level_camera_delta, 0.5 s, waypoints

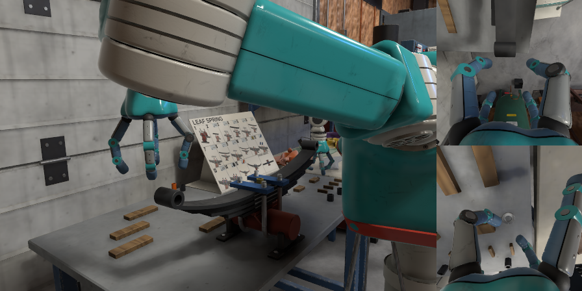R 400 348 1332, 0 100 0, 100 0 -8, 37, tips 0 -25 111, 96 0 108, 0 25 111, -96 0 108. L -107 119 518, 1 100 0, 99 -1 13, 77, tips 0 45 123, 45 0 123, 0 -45 123, -45 0 123. Base. Camera 381, 0 17 98, 100 3 0

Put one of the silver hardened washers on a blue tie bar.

R501538499500500500501t500500500i500500500m500501500r499500500 L500500500500500500501t500500500i500500500m500500500r500500500
